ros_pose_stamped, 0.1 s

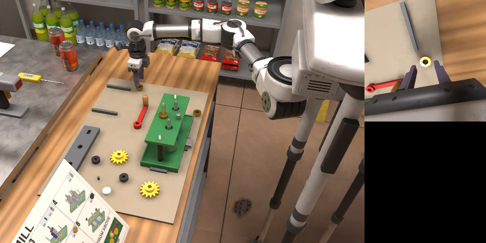R 782 -290 63, 0 0 -100, 0 -100 0, 44. Base. Camera 372 836 938, 14 -72 -68, -98 -22 3
pose: {position: {x: 0.7818, y: -0.2902, z: 0.0626}, orientation: {x: 1.000, y: -0.002, z: 0.001, w: 0.001}}
gripper: {position: 0.0443}
base: {forward: 0.0000, left: 0.0000, turn_left: 0.000}

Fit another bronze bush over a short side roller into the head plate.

pose: {position: {x: 0.7830, y: -0.2912, z: 0.0433}, orientation: {x: 1.000, y: -0.002, z: 0.002, w: 0.001}}
